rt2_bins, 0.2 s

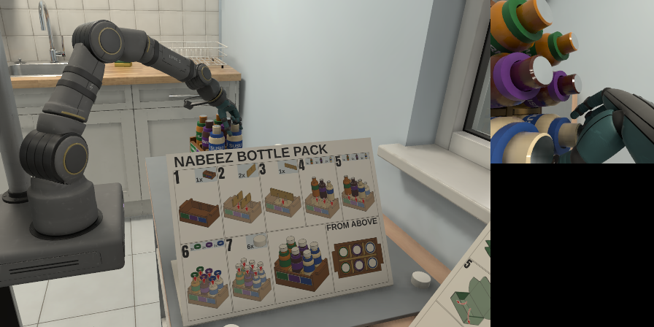R 528 316 150, 31 -28 -91, 67 74 0, 41, tips 13 3 105, 13 75 106, 5 37 61. Base. Camera 219 -835 540, 26 88 -39, 96 -28 2

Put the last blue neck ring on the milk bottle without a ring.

0 128 129 139 128 128 128 124 128 128 128 128 128 128 128 128 128 128 128 128
